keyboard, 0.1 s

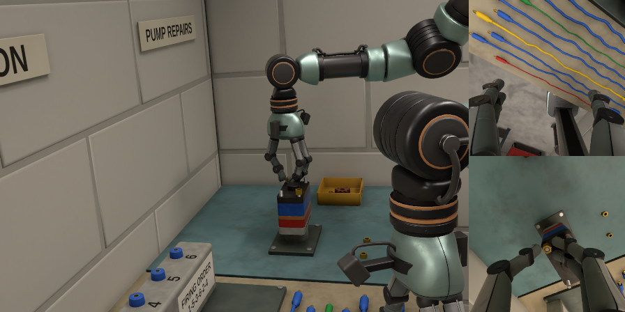R 91 381 1209, 0 100 0, 76 0 -65, 16, tips 0 -17 146, 12 16 147, -12 16 146. L 159 358 486, 0 100 0, -18 0 98, 126, tips 0 75 145, 12 -74 147, -12 -74 147. Base. Camera 521, -2 26 97, 100 8 0

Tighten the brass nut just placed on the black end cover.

R> e1 x7 thumb 0 5 0 index 0 -5 0 middle 0 -5 0
